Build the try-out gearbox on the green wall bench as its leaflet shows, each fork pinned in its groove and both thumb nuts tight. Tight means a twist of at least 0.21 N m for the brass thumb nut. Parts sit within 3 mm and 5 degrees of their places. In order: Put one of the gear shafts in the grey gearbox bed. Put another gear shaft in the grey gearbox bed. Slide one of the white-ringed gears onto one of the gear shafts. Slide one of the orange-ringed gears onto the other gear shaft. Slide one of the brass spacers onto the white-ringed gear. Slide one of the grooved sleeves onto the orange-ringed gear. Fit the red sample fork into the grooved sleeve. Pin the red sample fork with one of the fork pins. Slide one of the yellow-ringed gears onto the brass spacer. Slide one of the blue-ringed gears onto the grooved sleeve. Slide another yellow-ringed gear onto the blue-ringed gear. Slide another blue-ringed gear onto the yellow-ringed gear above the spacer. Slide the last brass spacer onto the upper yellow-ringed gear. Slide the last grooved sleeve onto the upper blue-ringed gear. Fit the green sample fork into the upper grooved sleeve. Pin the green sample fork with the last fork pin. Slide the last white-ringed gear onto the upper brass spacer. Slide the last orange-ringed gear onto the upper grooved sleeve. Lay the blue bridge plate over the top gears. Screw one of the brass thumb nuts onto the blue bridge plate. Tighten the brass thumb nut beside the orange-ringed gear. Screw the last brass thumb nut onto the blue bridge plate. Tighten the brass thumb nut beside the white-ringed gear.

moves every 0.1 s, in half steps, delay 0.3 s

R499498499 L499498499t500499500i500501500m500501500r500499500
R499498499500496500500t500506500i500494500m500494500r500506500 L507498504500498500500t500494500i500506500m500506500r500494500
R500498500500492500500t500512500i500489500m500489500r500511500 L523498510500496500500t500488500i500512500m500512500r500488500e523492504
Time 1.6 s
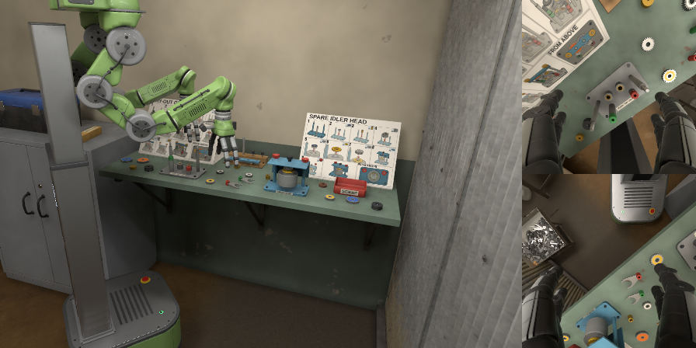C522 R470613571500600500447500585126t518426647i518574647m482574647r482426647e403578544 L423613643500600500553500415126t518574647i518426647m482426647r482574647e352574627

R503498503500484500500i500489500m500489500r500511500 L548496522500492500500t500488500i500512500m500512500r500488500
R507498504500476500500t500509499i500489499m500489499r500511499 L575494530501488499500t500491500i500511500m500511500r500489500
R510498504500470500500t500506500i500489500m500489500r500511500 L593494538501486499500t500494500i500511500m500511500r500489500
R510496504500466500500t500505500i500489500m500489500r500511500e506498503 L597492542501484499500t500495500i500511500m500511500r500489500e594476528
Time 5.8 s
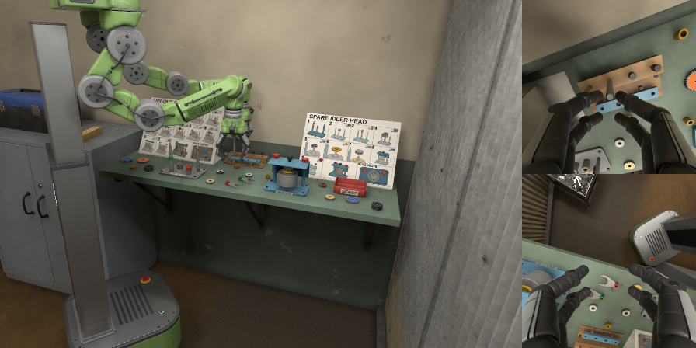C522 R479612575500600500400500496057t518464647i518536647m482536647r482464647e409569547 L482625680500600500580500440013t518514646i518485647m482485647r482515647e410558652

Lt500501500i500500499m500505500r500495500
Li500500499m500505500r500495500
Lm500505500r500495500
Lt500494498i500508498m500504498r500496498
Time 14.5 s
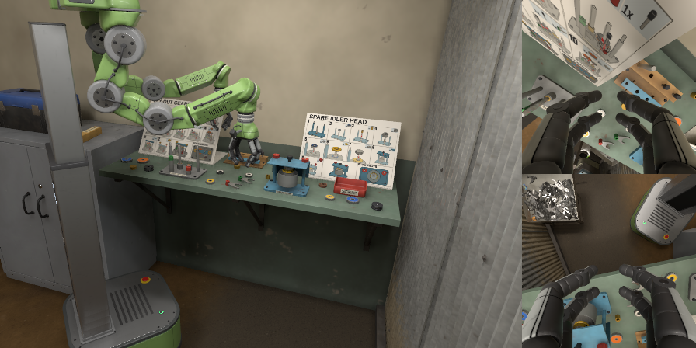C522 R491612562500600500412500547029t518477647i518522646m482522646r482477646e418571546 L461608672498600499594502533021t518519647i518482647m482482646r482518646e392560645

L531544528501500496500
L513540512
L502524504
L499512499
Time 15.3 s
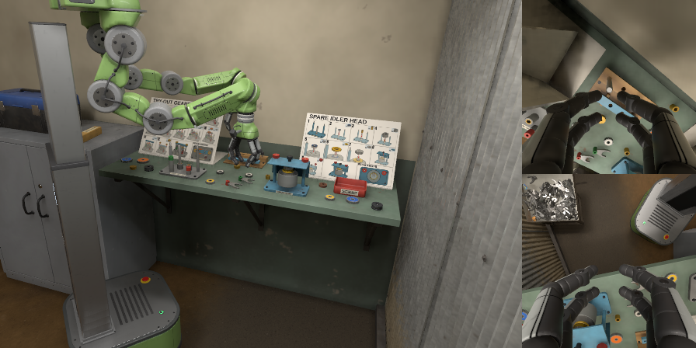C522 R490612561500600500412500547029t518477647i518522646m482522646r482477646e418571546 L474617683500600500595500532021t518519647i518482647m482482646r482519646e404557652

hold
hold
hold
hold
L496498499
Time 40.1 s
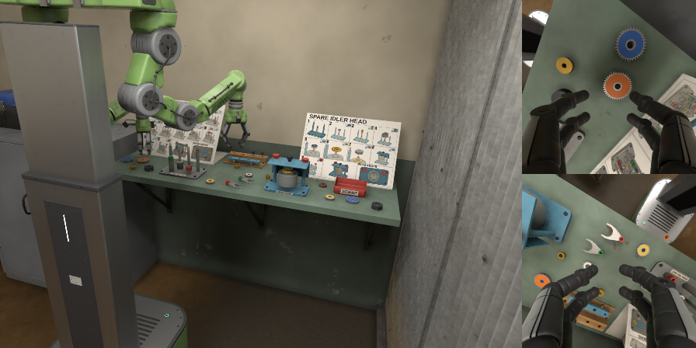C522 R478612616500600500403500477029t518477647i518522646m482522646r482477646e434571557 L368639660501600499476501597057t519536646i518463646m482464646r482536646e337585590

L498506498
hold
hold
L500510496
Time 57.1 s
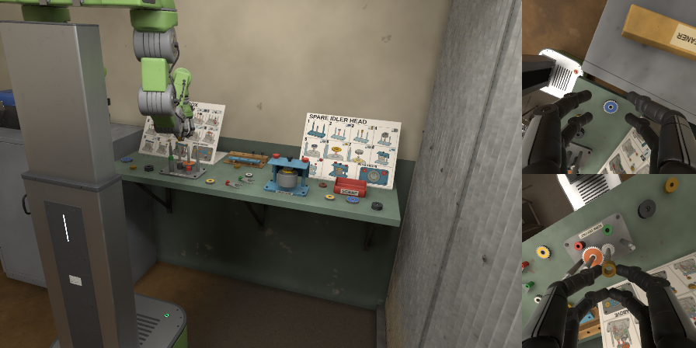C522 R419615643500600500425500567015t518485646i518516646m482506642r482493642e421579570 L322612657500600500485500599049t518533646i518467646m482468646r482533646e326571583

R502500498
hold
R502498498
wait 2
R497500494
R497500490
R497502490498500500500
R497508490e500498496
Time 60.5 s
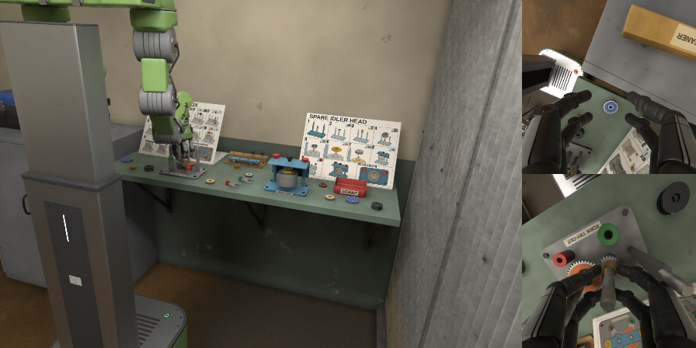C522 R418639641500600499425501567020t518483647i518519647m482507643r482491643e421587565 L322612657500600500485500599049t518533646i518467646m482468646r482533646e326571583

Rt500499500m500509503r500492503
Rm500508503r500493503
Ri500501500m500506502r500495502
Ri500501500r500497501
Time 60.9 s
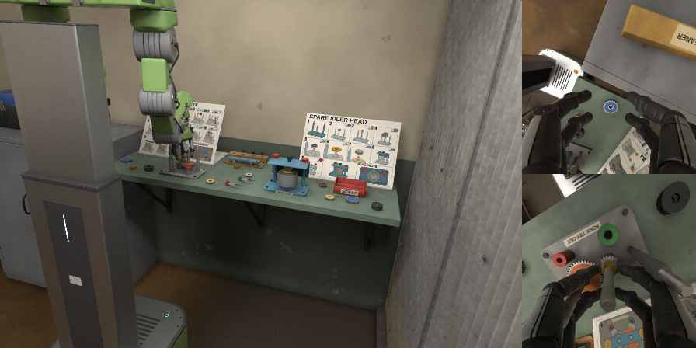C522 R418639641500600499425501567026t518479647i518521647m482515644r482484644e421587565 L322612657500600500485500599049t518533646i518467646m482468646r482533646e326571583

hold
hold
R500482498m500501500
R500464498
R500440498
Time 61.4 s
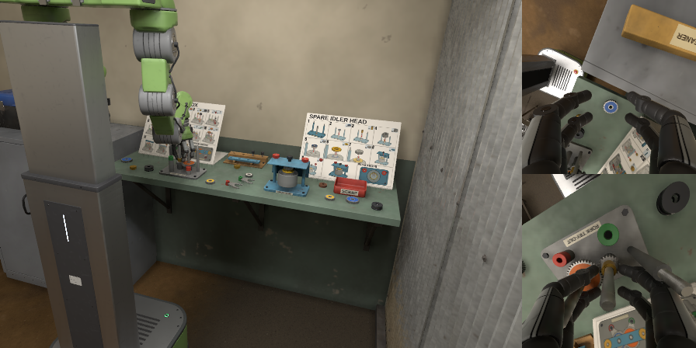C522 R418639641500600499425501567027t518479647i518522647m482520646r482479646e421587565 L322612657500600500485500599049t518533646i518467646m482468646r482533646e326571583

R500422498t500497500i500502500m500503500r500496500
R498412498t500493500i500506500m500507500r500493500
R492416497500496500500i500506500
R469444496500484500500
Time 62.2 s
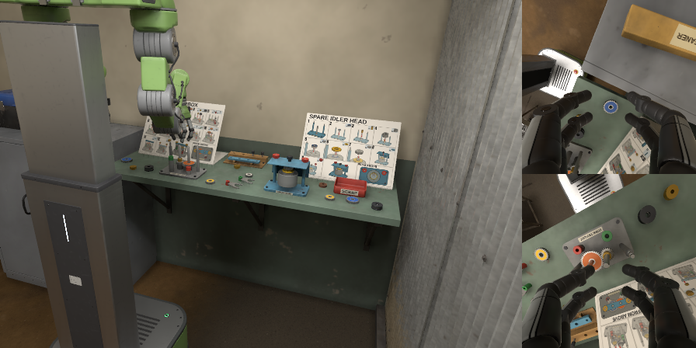C522 R413615640500600500420500560040t518472647i518528647m482528646r482473646e419577568 L322612657500600500485500599049t518533646i518467646m482468646r482533646e326571583

R424502489500464502500
R432510490500466502500
R443516491500468502500
R457518493500476502500
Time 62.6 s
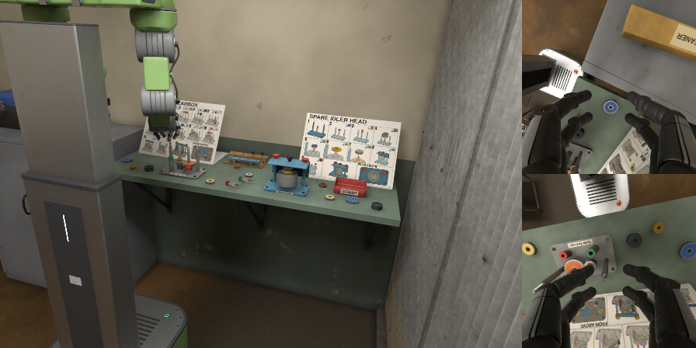C522 R398614639501600500408501539040t518472647i518528647m482528646r482472646e415577568 L322612657500600500485500599049t518533646i518467646m482468646r482533646e326571583

R471520493500482502500
R477522495502484502500
R477530495502484500500
R479548496500486500500
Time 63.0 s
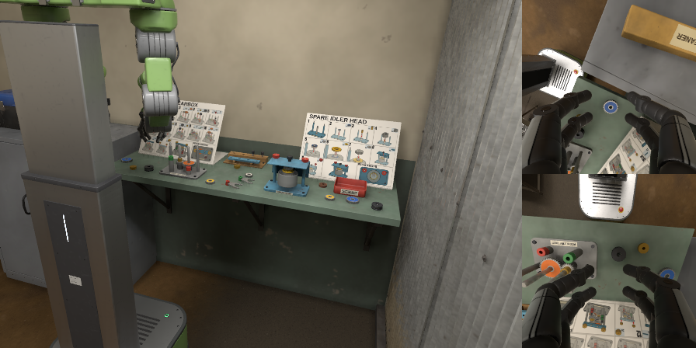C522 R384618637500600499401500516040t518472647i518528647m482528646r482472646e411579569 L322612657500600500485500599049t518533646i518467646m482468646r482533646e326571583

R481566496500488502500
R489572495
R498568496
R502548498
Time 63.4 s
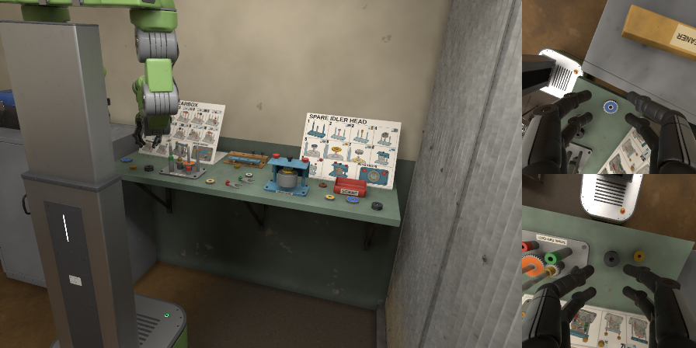C522 R379627637501600499400501504040t518472647i518528647m482528646r482472646e409583568 L322612657500600500485500599049t518533646i518467646m482468646r482533646e326571583

R504526498502500500500
R504512498
R502506498
hold
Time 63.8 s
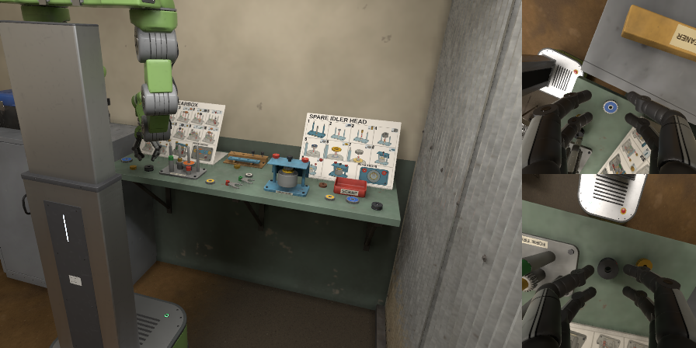C522 R378640637500600499400500503040t518472647i518528647m482528646r482472646e410586567 L322612657500600500485500599049t518533646i518467646m482468646r482533646e326571583

hold
hold
R502508496
R502520496
R502528496
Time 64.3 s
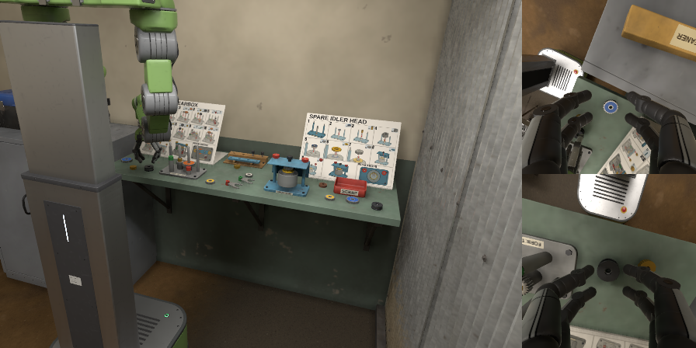C522 R379641637500600500400500503040t518472647i518528647m482528646r482472646e410586567 L322612657501600500485500599049t518533646i518467646m482468646r482533646e326571583

R502530496t500503500i500497500m500498500r500502500
R502526496t500508500i500495500m500492500r500508500
R500516498t500505500i500495500m500490500r500510500
R502508498t500505500i500495500m500495500r500504500
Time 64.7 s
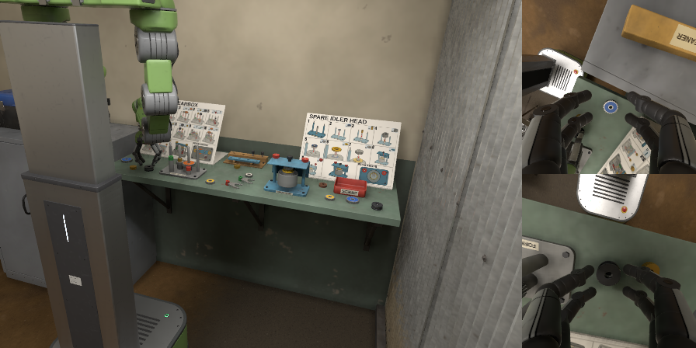C522 R379646636500600500400500503040t518472647i518528647m482528646r482472646e410588566 L322612657500600500485500599049t518533646i518467646m482468646r482533646e326571583

Rt500504500i500495500m500495500r500499500
Rt500504500i500495500r500498500
Rt500503498i500494498m500493498r500507498
R500496498t500508496i500488495m500487495r500515495
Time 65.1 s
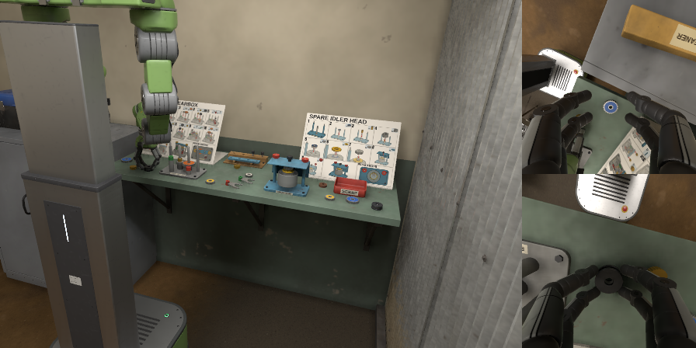C522 R379650636500600500400500503029t518478647i518523647m482521647r482479647e410588566 L322612657500600500485500599049t518533646i518467646m482468646r482533646e326571583

R500486498t500512495i500484493m500483493r500520493
R504470498500498500500t500511496i500486495r500516495
R515450494500488500500i500486495
R529434491500474500500t499511496i500484494m500483493r500515494
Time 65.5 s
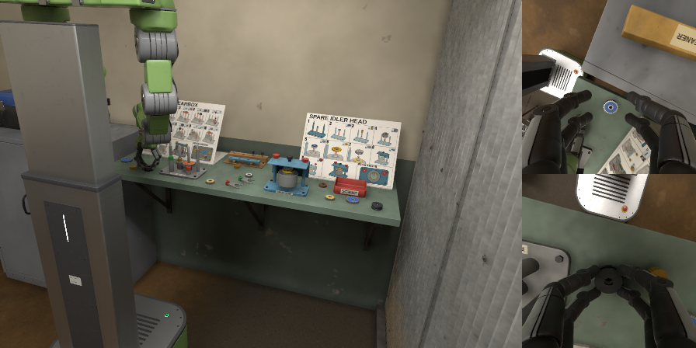C522 R379650636500600500400500503023t519480646i518519646m482518646r482481646e410588566 L322612657501600500485500599049t518533646i518467646m482468646r482533646e326571583

R537424490500466500500t499513495i500482493m500481492r500518493
R541420487500464500500t499515494i500479491m500479490r500521491
R543418487500464500500m500478490r500522491
R543422489498464498500r500521491
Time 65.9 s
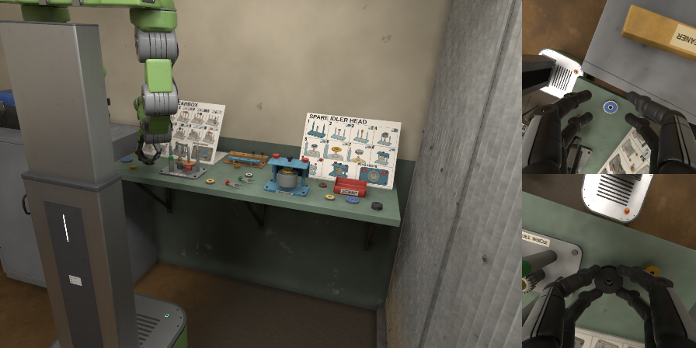C522 R382640635500600500400500493020t519482645i518518645m482517645r482483646e411587564 L322612657501600500485500599049t518533646i518467646m482468646r482533646e326571583

R548432494498462498500t499514494i500480492m500479491
R554442498498462498500t499513495m500480492r500520492
R565454502500462498500
R573468507500462498500i500481493r500519492
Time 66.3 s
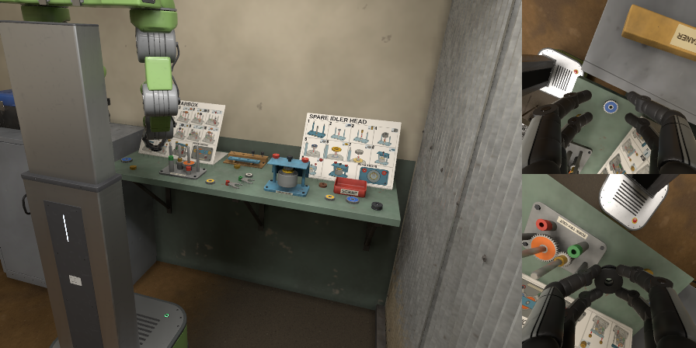C522 R392621633500600501407500463019t519482645i518518645m482516645r482483645e415579562 L322612657501600500485500599049t518533646i518467646m482468646r482533646e326571583

R580482511498464500500
R582490514500464500500i500482493m500481492
R574496515500468498500
R558500511500474498500t499512496m501482493r501518493e513478505 Le500502500
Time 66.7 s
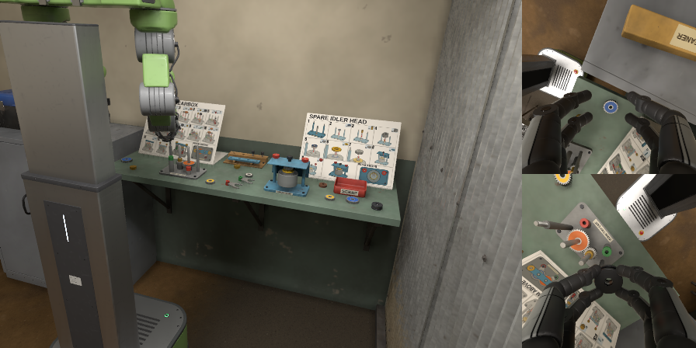C522 R404613634500600501419500441020t519482645i518518645m482516645r482483645e418574562 L322612657501600500485500599049t518533646i518467646m482468646r482533646e326571583

R535508506m501482493
R512514501502496498500i501483494m501482493r501517493
R502510498t499511495i501484494m501483493r501517493
R500502498t499511496m501484494r501516494
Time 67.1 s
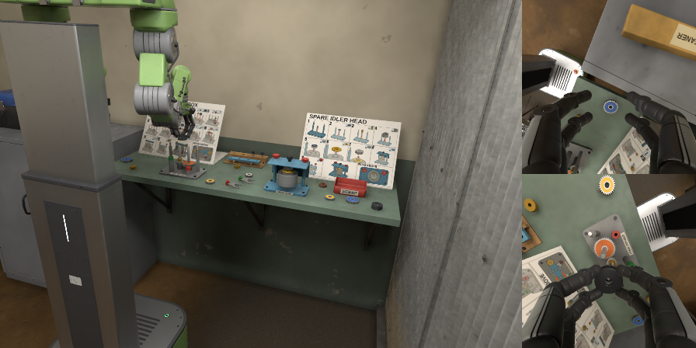C522 R421612637499600500437499423020t519482646i518518645m482516645r482483645e421569563 L322612657500600500485500599049t518533646i518467646m482468646r482533646e326571583

R500500498t499510496i501485494m501485494r501515494
Ri501486494m501485494r501515494
Ri501486495m501485494r501514494
hold
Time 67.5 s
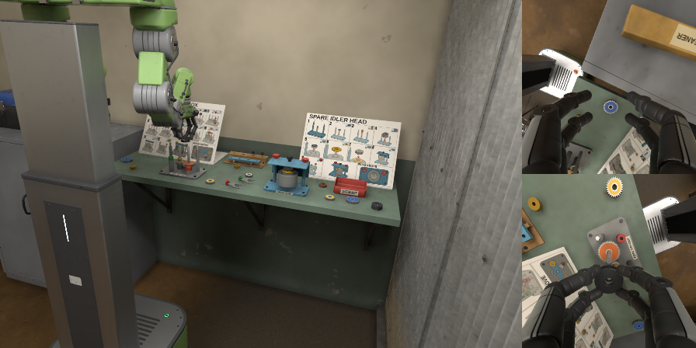C522 R421614638500600500437500422020t519482646i518518645m482516645r482483645e421571563 L322612657500600500485500599049t518533646i518467646m482468646r482533646e326571583

hold
R509500489i501486495m501485494r501515494
R516500482i501485495m501485494r501515495
R518504482i501485495m501485494r501515495
R514508484i501485495m501485494r501515495
R509512491i501486495m501485494r501515494
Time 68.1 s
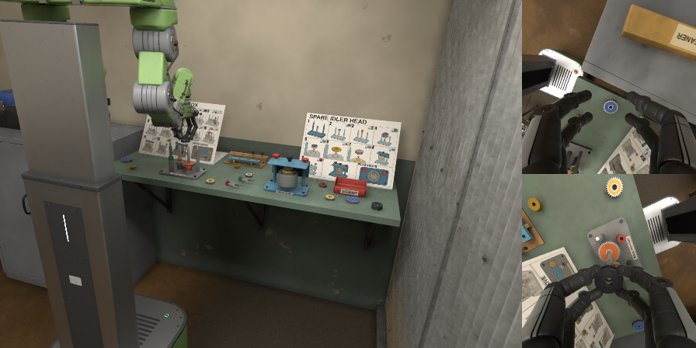C522 R422614637500600500437500422020t519482646i518518645m482517645r482483645e422571562 L322612657500600500485500599049t518533646i518467646m482468646r482533646e326571583

R504514496i501486495m501485494r501515494
R502512498t498509496i501486495m501486494r501514494
R500512498i501486495m501486494r501514494
R500512498i502487495m502486494r502514494
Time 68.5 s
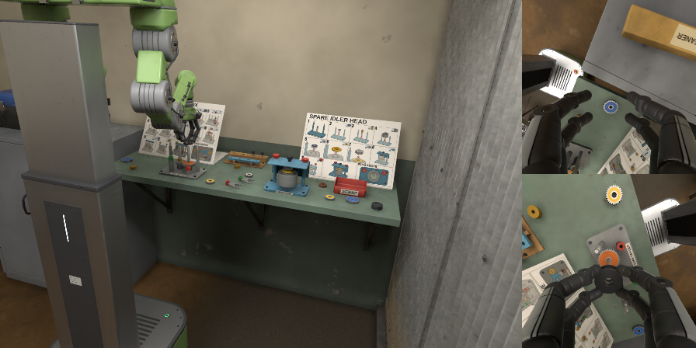C522 R425616634500600500437500422020t519482646i518518646m482517646r482483646e422572559 L322612657500600500485500599049t518533646i518467646m482468646r482533646e326571583

R500510498t499511496i502485494m502484494r502515494
R500504498t499513495i502483493m502482492r502518493
Rt499514495i502482493m502480492r502519493
Ri502482493m502481492r502519493
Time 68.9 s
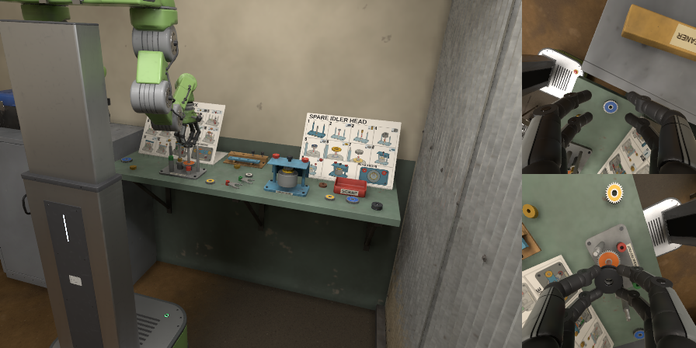C522 R425620634500600500437500422021t519482646i518518646m482517646r482483645e422574559 L322612657500600500485500599049t518533646i518467646m482468646r482533646e326571583

Rt499513495i502482493m502481492r502518493
R502502498t499512496i502483494m502482493r502517493
R502516498t499511495i502484494m502483493r502516493
R500530498t499510496i502485495m502484494r502515494
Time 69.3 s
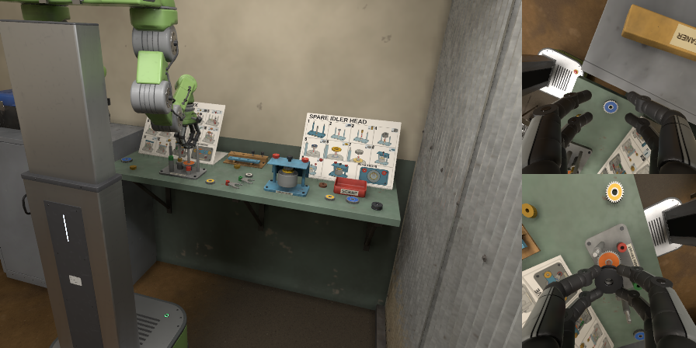C522 R425620634500600500437500422020t519482646i518518646m482517645r482483645e422574559 L322612657500600500485500599049t518533646i518467646m482468646r482533646e326571583

R500546498i502486495m502484494r502515494
R500556498i502486495m502485494r502515494
R500554498i502485494m502484494r502515494
R500546496i502485494m502484494r502515494
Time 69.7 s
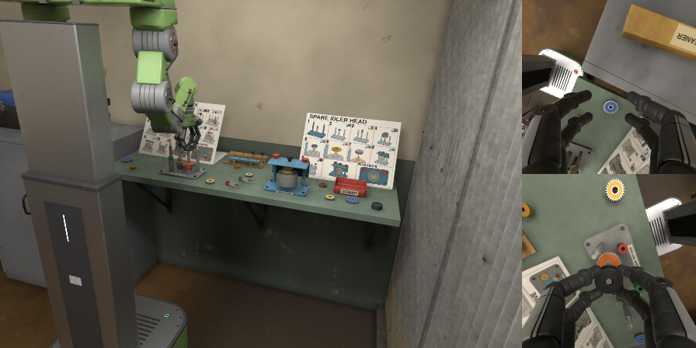C522 R425625634500600500437500422020t519482646i518518646m482517646r482483645e422577558 L322612657500600500485500599049t518533646i518467646m482468646r482533646e326571583

R502532496i502485494m502484494r502515494
R502518498t499508497i501489496m501488496r501511496
R500508498t500503499i500496499m500496499r500504499
Rt500499500i500501500m500501500r500499500
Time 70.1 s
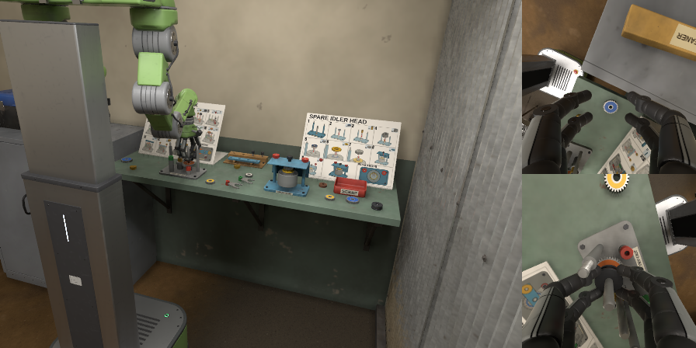C522 R425637634500600500437500422020t519482646i518518646m482517646r482483645e422581557 L322612657500600500485500599049t518533646i518467646m482468646r482533646e326571583

Rt500499500i500501500m500501500r500499500
Rt500498500i500502500m500502500r500499500
Rt500498500i500502500m500502500r500498500
Rt500496500i500504500m500504500r500496500
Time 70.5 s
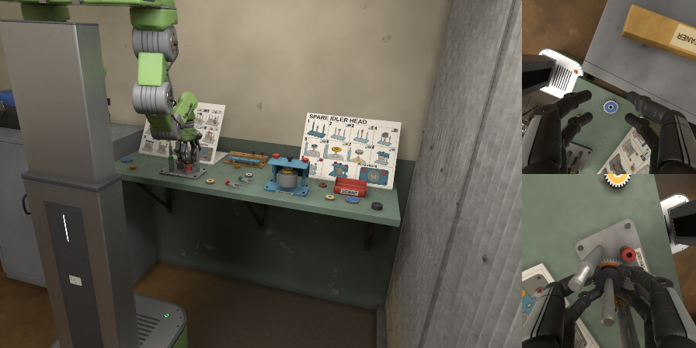C522 R425638634500600500437500422023t519481646i518520646m482518646r482481646e422581557 L322612657500600500485500599049t518533646i518467646m482468646r482533646e326571583

Rt500496500i500504500
Rt500498500i500502500
Ri500501500m500502500r500498500
Rt499499500i500501500m500502500r500498500
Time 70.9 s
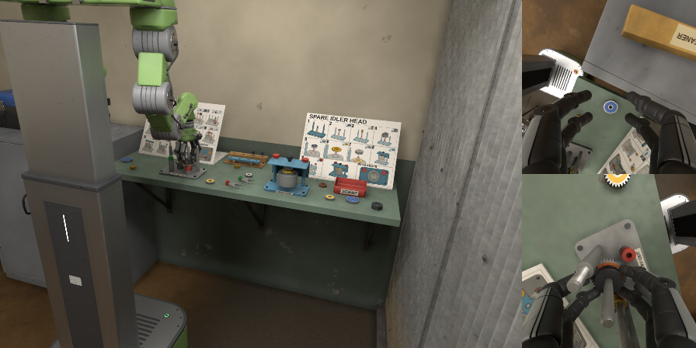C522 R425639634500600500437500422031t519476646i518523646m482522646r482478646e422581557 L322612657500600500485500599049t518533646i518467646m482468646r482533646e326571583

Rm500502500
Rm500502500r500498500
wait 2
R500484498
R502464498
R500442498
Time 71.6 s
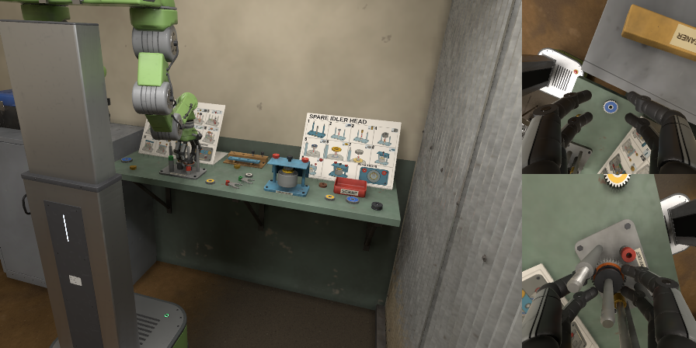C522 R425639634500600500437500422034t518475646i518525646m482525646r482474646e422581557 L322612657500600500485500599049t518533646i518467646m482468646r482533646e326571583

R500430498
R500452498
Re501502510
R502492498498500500500t500501500i500498500m500498500r500502500
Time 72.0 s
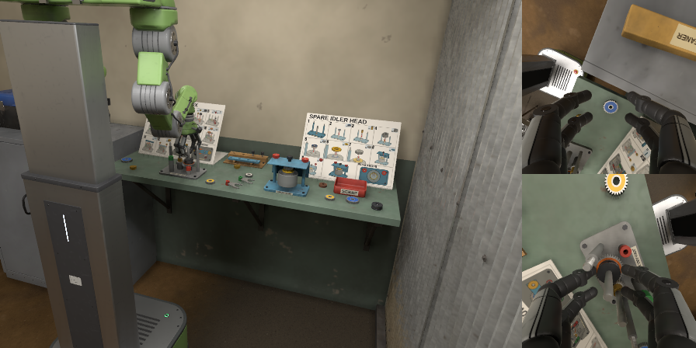C522 R425627634500600501437501422035t518475646i518525646m482525646r482474646e422578558 L322612657500600500485500599049t518533646i518467646m482468646r482533646e326571583

R502462498t500504500i500496500m500496500r500504500
R507434495500498500500
R535448474502492504500t500504501i500497501m500496501r500504501
R565474452503486508500t500503500i500495499m500494499r500505499
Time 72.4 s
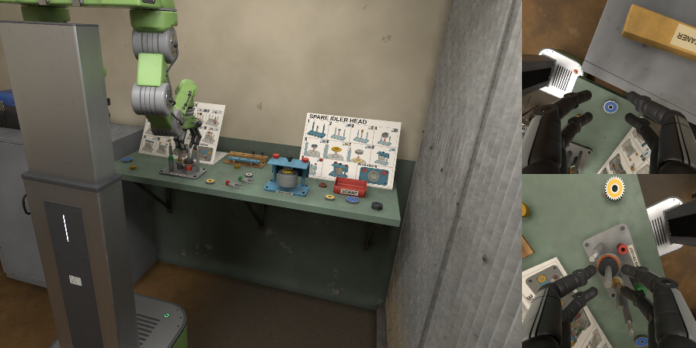C522 R425622634500600500437500422032t518476646i518524646m482524646r482476646e422576559 L322612657501600500485500599049t518533646i518467646m482468646r482533646e326571583

R581494440505484507500t500501500i500499500m500499500r500501500
R587508439505482507500
R584524442503480508500r500499501
R580536444503480508500
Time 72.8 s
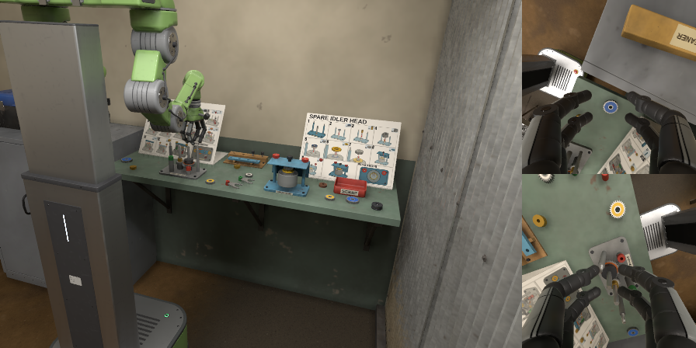C522 R437615626496600503444500417023t518480646i518519646m482519646r482480646e424573551 L322612657501600500485500599049t518533646i518467646m482468646r482533646e326571583

R574550449505482507500
R569562452505482507500
R563566454503482506500
R561566454503482506500
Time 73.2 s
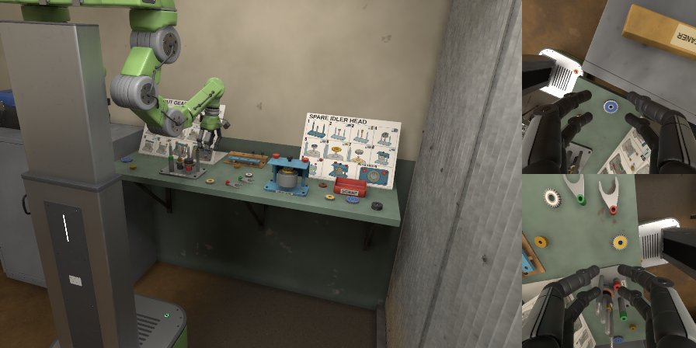C522 R452620615489599505455500411025t518480646i518520646m482520646r482479647e424574546 L322612657501600500485500599049t518533646i518467646m482468646r482533646e326571583

R554558461503486506500
R541548469502488504500
R524534481
R511520491500498500500
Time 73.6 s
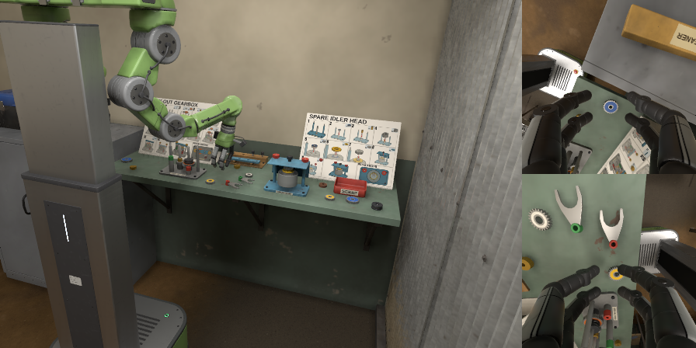C522 R467636605481598506468500405025t518480646i518520646m482520646r482479647e426578545 L322612657500600500485500599049t518533646i518467646m482468646r482533646e326571583

R502510496
R500504498
hold
R500500498
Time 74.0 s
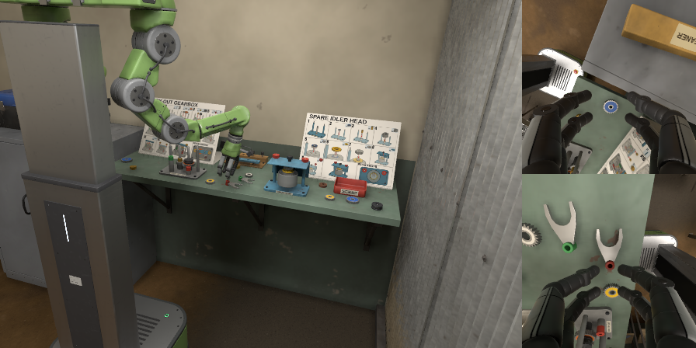C522 R471642602479598506472500404025t518480646i518520646m482521646r482479647e427579546 L322612657500600500485500599049t518533646i518467646m482468646r482533646e326571583

hold
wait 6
R496508498
R492520497
R490528497
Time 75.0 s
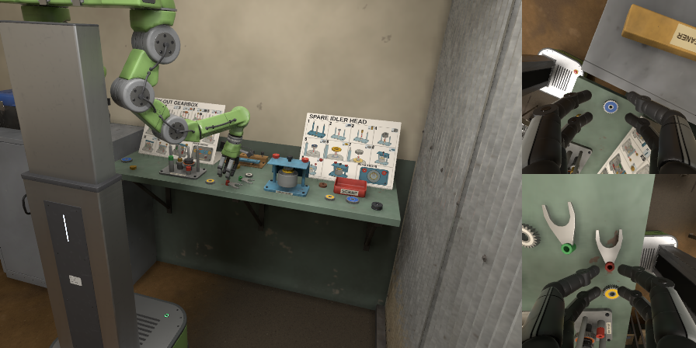C522 R471642602480598506472500404025t518480646i518520646m482521646r482479647e427579546 L322612657500600500485500599049t518533646i518467646m482468646r482533646e326571583

R492530499
R494524499
R496514498t500502500i500498500m500498500r500503499
R498506498t500504500i500496500m500496500r500505499
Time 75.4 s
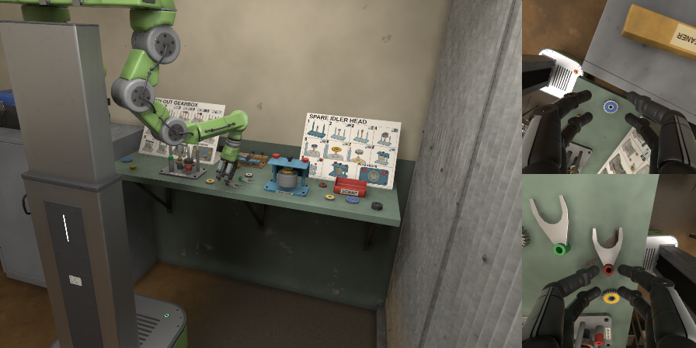C522 R469648602480598505472499404025t518480646i518520646m482521646r482479647e426581545 L322612657500600500485500599049t518533646i518467646m482468646r482533646e326571583

R498502500r500505500
Rt500504500i500496500m500496500r500504500
R500500498t500504500i500496500m500496500r500504500
Rt500504500i500496500m500496500r500505500
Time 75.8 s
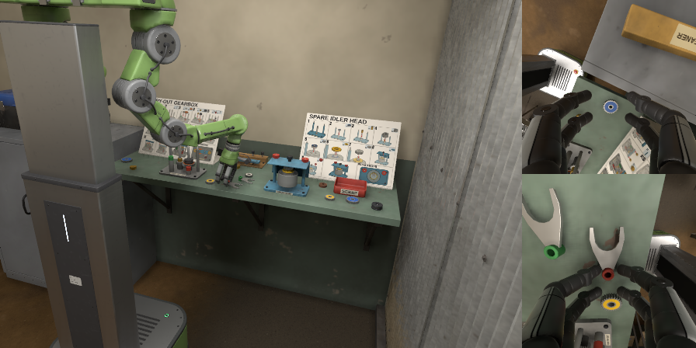C522 R468650602480598506471500404020t518482646i518518646m482518646r482482646e426582545 L322612657500600500485500599049t518533646i518467646m482468646r482533646e326571583

Rt500504500i500496500m500496500
Rt500499500i500501500m500496500r500504500
Rm500496500r500505500
Ri500501500m500496500
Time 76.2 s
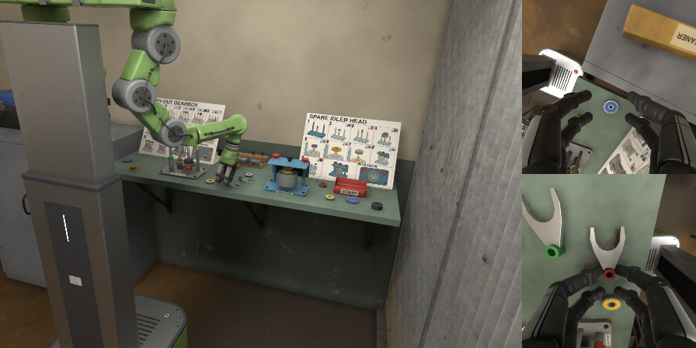C522 R468650603480598506472500404014t518486647i518515646m482514646r482487646e426582545 L322612657500600500485500599049t518533646i518467646m482468646r482533646e326571583

Rm500496500r500505500
Rm500496500r500505500
Rm500495500
Rt500504499i500494499m500495498r500505498
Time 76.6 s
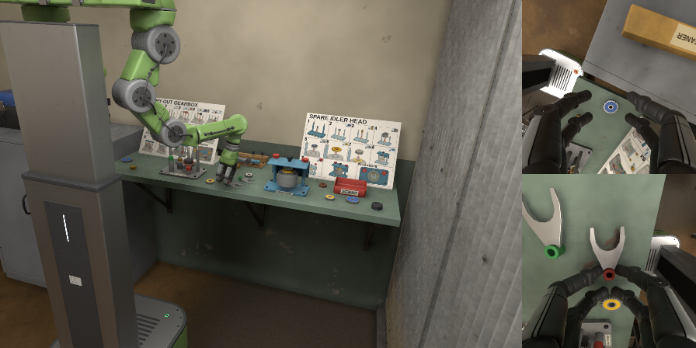C522 R468650603480598506472500404014t518485646i518516646m482509646r482492646e426582545 L322612657500600500485500599049t518533646i518467646m482468646r482533646e326571583

Rt500513495i500481492m500482490r500518490e496534496
Rt500521490i500470484m500471481r500529480e496540496
R500492498r500528481
R498480498t500512494i500482492m500482490r500519489
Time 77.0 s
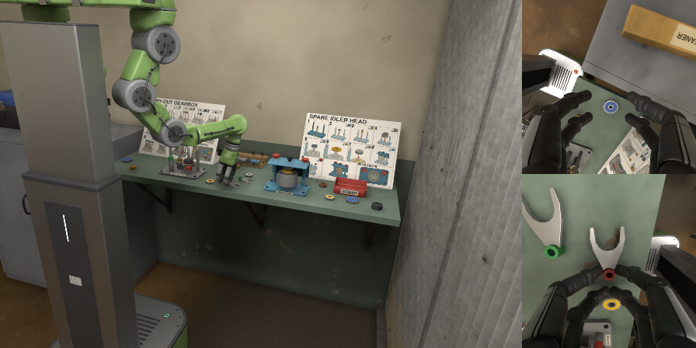C522 R468650602480598506472500404011t518487646i518513646m482506646r482495646e426582545 L322612657500600500485500599049t518533646i518467646m482468646r482533646e326571583

R486474502500492498500t500508496i500488495m500487493r500514493
R466476504500480498500
R451480508500470498500t500510496i500486494m500484492r500516492
R443484509500466496500t500513494i500482492m500481490r500519489
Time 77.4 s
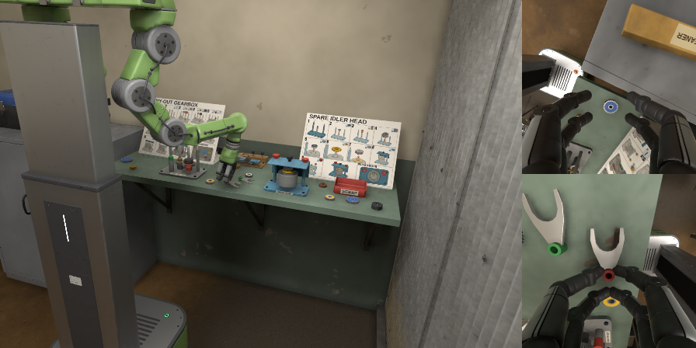C522 R467647603480598505474500403009t518487646i518512645m482506646r482496646e425581545 L322612657500600500485500599049t518533646i518467646m482468646r482533646e326571583

R441486511502464496500t500516493i500479490m500478488r500522487
R441488509500464498500t500518491i500476487m500475485r500525484
R441486509500464498500t500520490i500473485m500472482r500528482
R441486509502464498500t500521488i500470482m500469479r500530479
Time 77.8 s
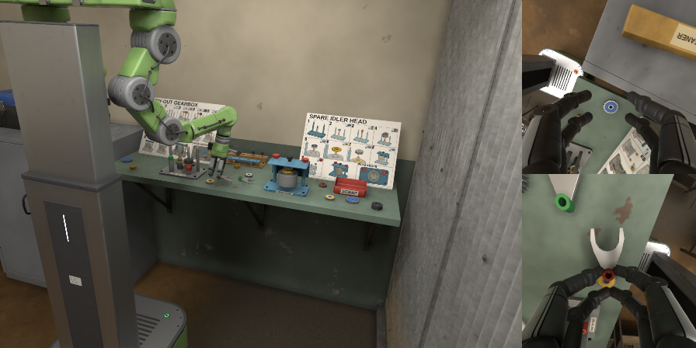C522 R457644605482598501495500400009t518487645i518512645m482506645r482496645e423580543 L322612657500600500485500599049t518533646i518467646m482468646r482533646e326571583

R441486509502464498500t500521489i500470483m500469480
R441486509502464498500
R500500498500500500500
hold
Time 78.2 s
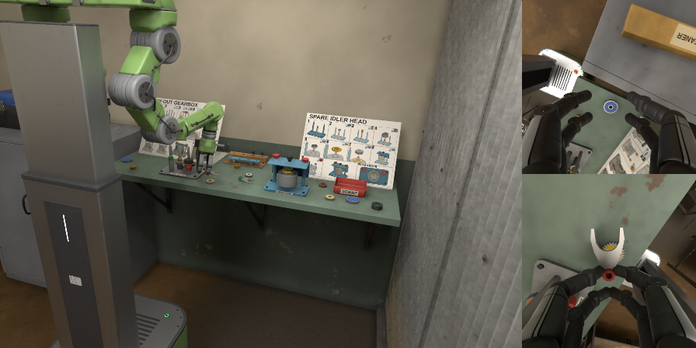C522 R445641607485599497521500402008t518488645i518512645m482506645r482496645e421579540 L322612657500600500485500599049t518533646i518467646m482468646r482533646e326571583

hold
hold
hold
R500494498500496502500
